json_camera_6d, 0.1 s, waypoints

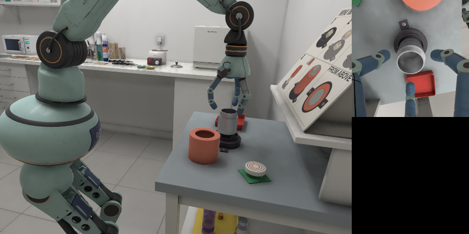R 164 -35 750, -3 93 36, -47 -33 82, 75, tips 0 -45 146, 39 23 146, -39 23 146. Base. Camera 356, 3 -93 -36
{"arm": {"position": [0.164, -0.035, 0.750], "rotation": [-0.881, 0.142, -0.450, -0.471, -0.328, 0.819], "gripper": 0.075, "thumb": [0.000, -0.045, 0.146], "index": [0.039, 0.023, 0.146], "middle": [-0.039, 0.023, 0.146]}, "base": [0.000, 0.000, 0.000]}

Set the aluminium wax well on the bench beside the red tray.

{"arm": {"position": [0.163, -0.001, 0.763], "rotation": [-0.878, 0.142, -0.457, -0.477, -0.327, 0.816], "gripper": 0.053, "thumb": [0.000, -0.039, 0.146], "index": [0.031, 0.018, 0.145], "middle": [-0.031, 0.018, 0.145]}, "base": [0.000, 0.000, 0.000]}
